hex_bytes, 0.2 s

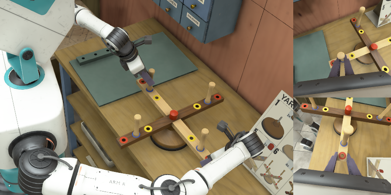R 289 1113 767, -25 89 38, 84 0 54, 36. L 84 1050 1079, 47 86 16, 32 0 -95, 14. Base. Camera 2002, 5 73 68, 100 -7 0

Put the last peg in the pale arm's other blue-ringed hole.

800800800800800800FFE7DF801837800800800FFF800800800
